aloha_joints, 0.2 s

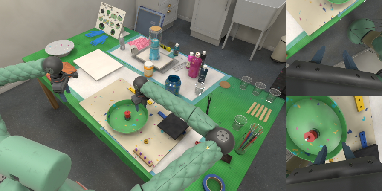R joints 101 37 -93 109 99 -90 17, 716 -77 142, -1 1 -100, 81 -58 -1, 48. L joints 115 65 -81 131 119 -106 4, 498 280 317, 0 -1 -100, -92 -39 0, 57. Torso joints 472. Base. Camera 8 -401 1061, 64 28 -72, 40 -92 0
[2.002, 1.139, -1.411, 2.295, 2.079, -1.841, 0.074, 0.52, 1.763, 0.653, -1.626, 1.903, 1.734, -1.570, 0.298, 0.44, 0.472, 0.000, 0.000, 0.000]

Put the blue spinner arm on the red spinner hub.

[2.002, 1.141, -1.411, 2.295, 2.079, -1.841, 0.073, 0.52, 1.737, 0.707, -1.630, 1.869, 1.701, -1.580, 0.152, 0.44, 0.472, 0.000, 0.000, 0.000]
